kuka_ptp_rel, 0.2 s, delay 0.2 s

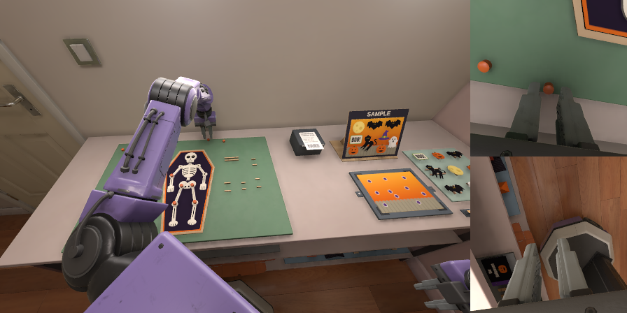R joints 152 67 21 127 -54 -84 -60, 400 -305 899, 0 0 -100, -78 -63 0, 22. L joints 115 21 -23 56 34 -70 23, 569 532 847, 0 0 -100, -64 77 0, 22. Torso joints 699. Base. Head 35 48. Camera 115 46 1413, 55 39 -74, 58 -82 0

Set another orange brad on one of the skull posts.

R: PTP_REL {A1 0.23, A2 0.26, A3 -0.18, A4 0.11, A5 -0.08, A6 -0.14, A7 0.02}
L: PTP_REL {A1 -0.63, A2 0.02, A3 0.26, A4 0.09, A5 -0.12, A6 0.85, A7 -0.31}
